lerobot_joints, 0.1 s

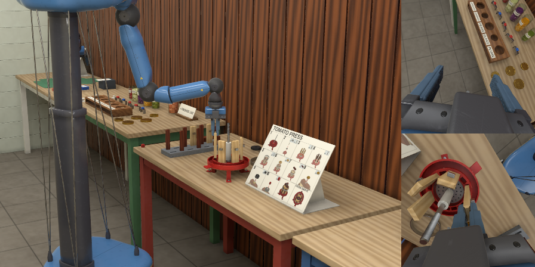R joints 65 8 95 0 -103 81, 253 -584 969, 0 1 -100, -56 83 0, 11. L joints 38 8 129 0 -95 0, 460 512 1196, 53 41 -74, 62 -79 0, 94. Torso joints 845. Base. Camera -2069 -2101 1673, 80 55 -25, 57 -82 0
{"right_j1.pos": 65.0, "right_j2.pos": 8.5, "right_j3.pos": 94.6, "right_j4.pos": 0.3, "right_j5.pos": -103.3, "right_j6.pos": 81.3, "right_grip.pos": 11, "left_j1.pos": 37.9, "left_j2.pos": 8.2, "left_j3.pos": 128.6, "left_j4.pos": -0.1, "left_j5.pos": -94.8, "left_j6.pos": 0.0, "left_grip.pos": 100, "t1.pos": 845.0, "forward.pos": 0.0, "left.pos": 0.0, "turn_left.pos": 0.0}

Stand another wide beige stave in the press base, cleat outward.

{"right_j1.pos": 65.0, "right_j2.pos": 8.5, "right_j3.pos": 94.2, "right_j4.pos": 0.3, "right_j5.pos": -102.9, "right_j6.pos": 81.3, "right_grip.pos": 0, "left_j1.pos": 37.9, "left_j2.pos": 8.2, "left_j3.pos": 128.6, "left_j4.pos": -0.1, "left_j5.pos": -94.8, "left_j6.pos": 0.0, "left_grip.pos": 100, "t1.pos": 845.0, "forward.pos": 0.1, "left.pos": 0.1, "turn_left.pos": 0.0}
